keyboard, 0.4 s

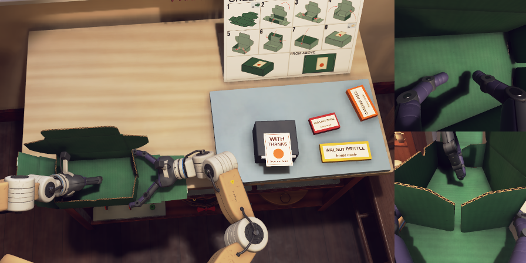R -190 1368 398, -95 31 -7, -7 0 100, 126, tips 0 -84 138, 0 78 143. L -307 1363 390, 35 87 35, 93 -35 -6, 35, tips 0 26 146, 0 -25 146. Base. Camera 1389, 1 93 37, 100 -1 0

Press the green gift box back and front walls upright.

R> d3 r10 thumb 0 -8 0 index 0 19 -1 L> z34
